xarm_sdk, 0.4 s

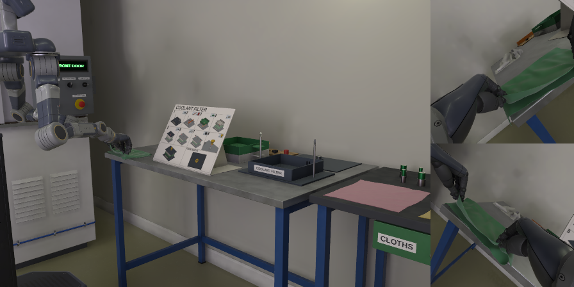R 468 -134 892, 38 19 -90, 88 23 42, 0, tips 13 51 123, 22 55 127, 2 52 128, -13 47 122, -28 49 109. L 511 69 890, 39 -18 -90, -88 19 -42, 0, tips 15 -53 122, 24 -57 127, 4 -47 125, -12 -47 122, -27 -49 109. Base. Camera -556 -1864 1270, 68 71 -17, 72 -70 -1
right.set_servo_cartesian([468.3, -133.6, 892.0, 155.0, -4.7, 106.8])
right.set_gripper_position(0)
right.move_thumb(13.4, 51.4, 123.0)
right.move_index(21.7, 54.8, 126.7)
right.move_middle(2.4, 52.0, 128.3)
right.move_ring(-12.5, 47.1, 121.8)
right.move_little(-27.8, 49.0, 108.7)
left.set_servo_cartesian([510.5, 69.0, 890.4, -154.8, -4.6, -104.4])
left.set_gripper_position(0)
left.move_thumb(14.7, -53.1, 122.3)
left.move_index(23.5, -56.5, 127.4)
left.move_middle(3.6, -46.8, 124.8)
left.move_ring(-12.4, -47.0, 121.6)
left.move_little(-27.1, -49.2, 109.5)
base.move(0.0, 0.0, 0.0)

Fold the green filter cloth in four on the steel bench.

right.set_servo_cartesian([464.3, -133.3, 884.5, 155.0, -4.7, 106.7])
right.move_thumb(21.6, 91.2, 96.4)
right.move_index(19.0, 26.5, 112.4)
right.move_middle(5.4, 34.4, 118.0)
right.move_ring(-12.5, 47.2, 121.6)
right.move_little(-27.8, 49.4, 108.7)
left.set_servo_cartesian([508.2, 69.9, 883.9, -154.8, -4.6, -104.4])
left.move_thumb(21.6, -90.2, 96.8)
left.move_index(17.9, -24.0, 111.7)
left.move_middle(5.5, -34.1, 117.3)
left.move_ring(-12.4, -46.5, 121.8)
left.move_little(-27.0, -49.9, 109.5)
